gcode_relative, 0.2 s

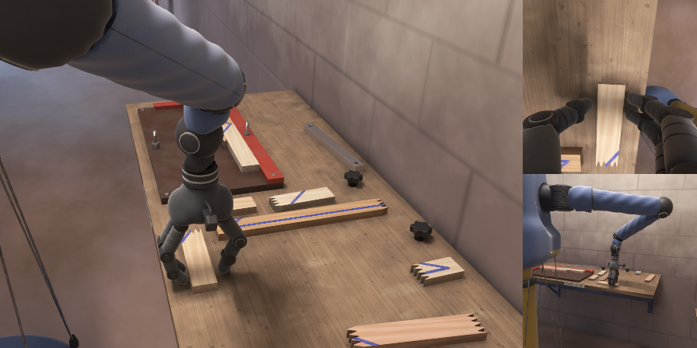R 459 -480 850, -2 0 -100, -98 18 2, 57, tips 0 -41 177, 15 39 178, -15 39 178. Base. Camera 203 -1236 1475, 39 79 -48, 90 -43 2

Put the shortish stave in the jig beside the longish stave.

G91 G1 X0.1 Y-0.1 Z-7.0 A0.0 B0.0 C0.0 S57.0
